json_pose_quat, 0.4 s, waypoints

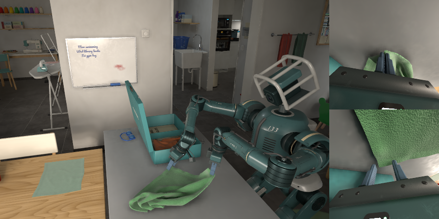R 545 -154 802, 33 -25 -91, 74 67 8, 45. L 402 43 873, 12 -7 -99, 58 81 1, 3. Base. Camera 857 884 1550, -24 -90 -36, -97 26 0
{"right": {"position": [0.545, -0.154, 0.802], "rotation": [0.205, 0.403, 0.891, -0.048], "gripper": 0.045}, "left": {"position": [0.402, 0.043, 0.873], "rotation": [0.068, 0.305, 0.950, -0.017], "gripper": 0.003}, "base": [0.000, 0.000, 0.000]}

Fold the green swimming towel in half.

{"right": {"position": [0.545, -0.154, 0.791]}, "left": {"rotation": [0.068, 0.304, 0.950, -0.016], "gripper": 0.001}}
